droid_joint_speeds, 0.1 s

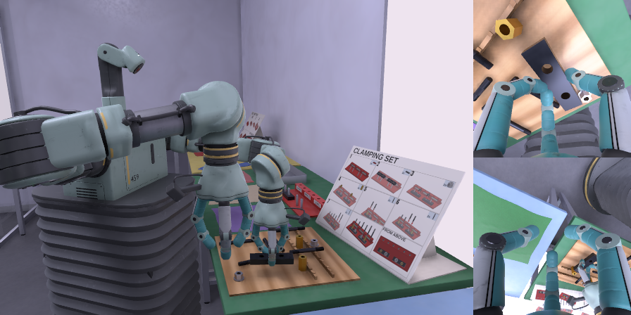R joints 110 53 -97 101 -117 120 73, 482 -303 210, 0 0 -100, -43 90 0, 40, tips 0 -29 147, 24 14 147, -24 14 147. L joints 80 7 -82 86 -140 118 -34, 495 -32 55, 0 0 -100, 32 -95 0, 21, tips 0 28 146, 6 -12 140, -6 -12 140. Torso joints 301. Base. Camera 707 -835 486, -34 92 -20, 94 34 -3

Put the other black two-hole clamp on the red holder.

[0.00, 0.00, 0.00, 0.00, 0.00, 0.00, 0.00, 0.72, 0.000, 0.000, 0.000, 0.000, 0.000, 0.000, 0.000, 0.000, 0.000, 0.18, 0.23, 0.07, 0.23, 0.10, 0.19, 0.16, 0.96, 0.000, 0.000, 0.000, 0.000, 0.000, 0.000, 0.000, 0.000, 0.000, 0.000, 0.000, 0.000, 0.00]
